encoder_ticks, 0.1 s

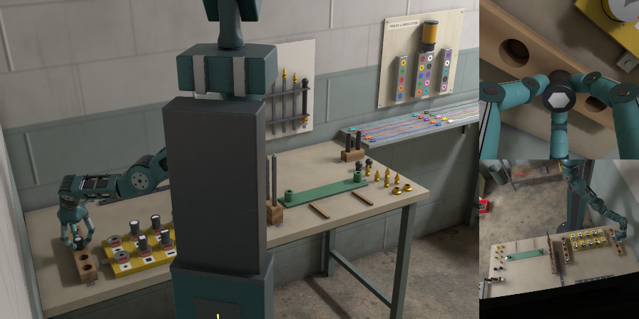R joints -90 48 34 -33 -56 -124, 126 583 62, 0 0 -100, -69 -72 0, 24, tips 0 -21 152, 17 10 152, -17 10 152. Torso joints 731. Base. Camera -1087 -334 990, 87 25 -42, 26 -96 -3
1020,2598,2432,1676,1412,641,24,0,-21,152,17,10,152,-17,10,152,731,0,0,2048

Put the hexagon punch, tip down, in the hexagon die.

1020,2589,2464,1684,1392,626,9,0,-4,144,-6,-3,138,4,-3,139,731,0,0,2048
